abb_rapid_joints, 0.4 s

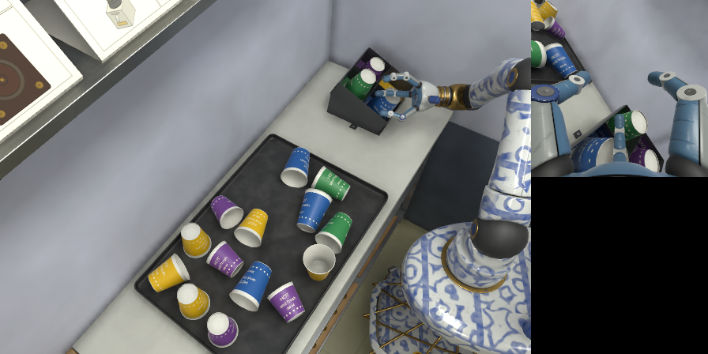R joints 95 41 7 108 84 92 -79, 316 -416 208, 99 12 6, 10 -93 35, 91, tips 0 -54 146, 46 27 146, -46 27 146. Torso joints 460. Base. Camera 439 492 1111, 16 -54 -83, -98 -17 -7
MoveAbsJ [94.8,41.1,7.3,107.8,83.8,92.2,-79.1], vmax, fine, tool0;
g_MoveTo 90.6;
Set_thumb [0.0,-53.7,146.4];
Set_index [45.7,26.5,146.1];
Set_middle [-46.1,26.7,146.3];
Set_torso [460.1];
Set_base [0.0,0.0,0.0];

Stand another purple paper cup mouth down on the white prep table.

MoveAbsJ [74.0,34.1,5.8,101.6,67.8,79.2,-33.8], vmax, fine, tool0;
g_MoveTo 92.8;
Set_thumb [0.0,-54.8,146.4];
Set_index [46.0,26.7,146.1];
Set_middle [-47.5,27.3,146.3];
